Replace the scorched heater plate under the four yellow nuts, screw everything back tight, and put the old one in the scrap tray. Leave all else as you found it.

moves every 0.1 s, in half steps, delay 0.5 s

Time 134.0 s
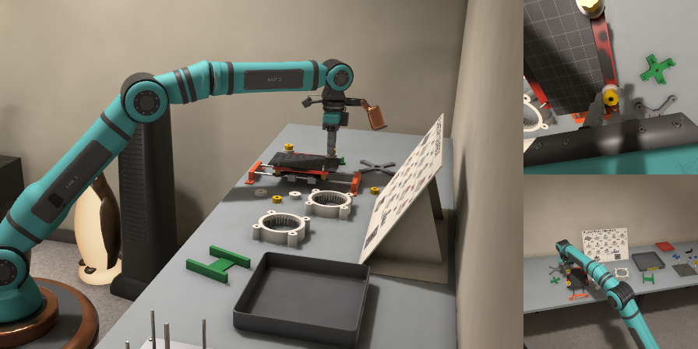C521 R552652703500600500513500599024

R500496503501364499500
R500496503501364499500
R500496503500364500500
R499496504500366500500
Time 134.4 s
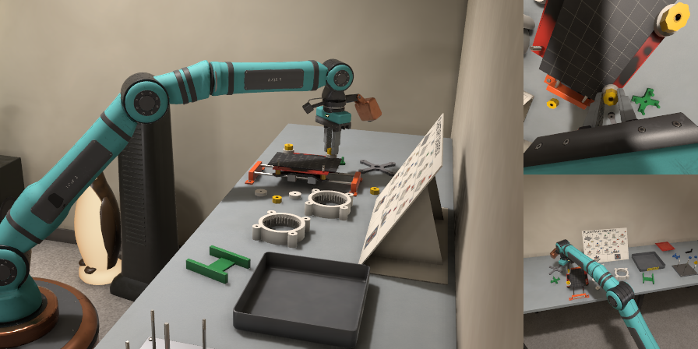C521 R552652703500600500438500578024

R499496504500366500500
R499496504501364501500
R497496503501364501500
R497496503501364501500
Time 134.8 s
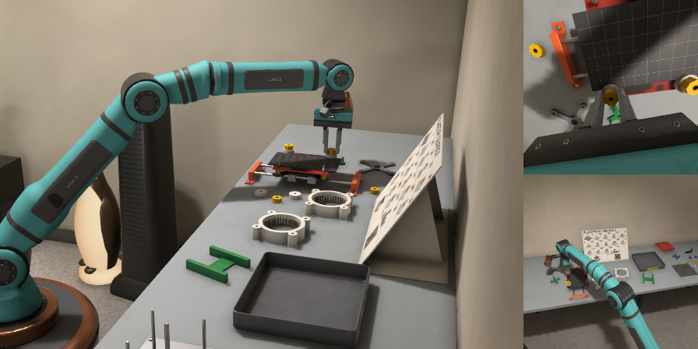C521 R552652703500600500400500510024

R497496503500364500500
R497496503500384500500
R497496503500418500500
R496496502500456500500
